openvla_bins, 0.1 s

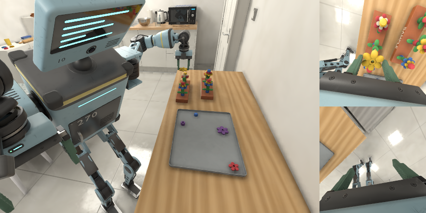R -225 140 311, 5 81 58, -64 47 -61, 110. L 167 -271 1128, 5 82 57, 98 6 -17, 57. Base. Camera 1429, -5 -81 -58

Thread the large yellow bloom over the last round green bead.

128 128 128 128 128 128 255 128 126 134 128 131 130 127 128 128 128
